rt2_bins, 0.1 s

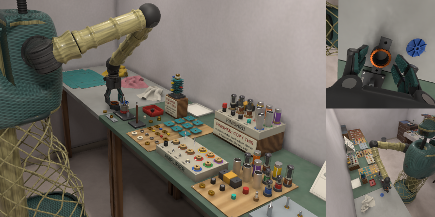R 535 70 51, -1 0 -100, 100 -1 -1, 71. Base. Camera -321 -1737 819, 52 77 -38, 83 -55 2

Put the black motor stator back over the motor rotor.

0 128 128 123 128 128 128 93 128 128 128
